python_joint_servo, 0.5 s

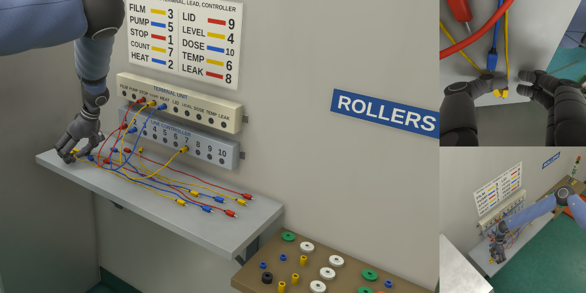R joints 98 10 -126 85 -37 26 -16, 770 134 7, -20 35 -91, -98 -16 15, 15, tips 0 -20 157, 15 18 159, -15 18 159. Torso joints 724. Base. Camera 162 -1105 697, 66 61 -43, 70 -72 5
arm.servo_j([1.713, 0.176, -2.200, 1.483, -0.650, 0.459, -0.281])
arm.gripper.move(0.015)
arm.move_thumb(0.000, -0.020, 0.157)
arm.move_index(0.015, 0.018, 0.159)
arm.move_middle(-0.015, 0.018, 0.159)
torso.move(0.724)
base.move(0.000, 0.000, 0.000)

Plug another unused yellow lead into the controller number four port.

arm.servo_j([1.707, 0.214, -2.143, 1.574, -0.661, 0.331, -0.128])
arm.gripper.move(0.018)
arm.move_thumb(0.000, -0.022, 0.159)
arm.move_index(0.015, 0.020, 0.161)
arm.move_middle(-0.015, 0.019, 0.160)
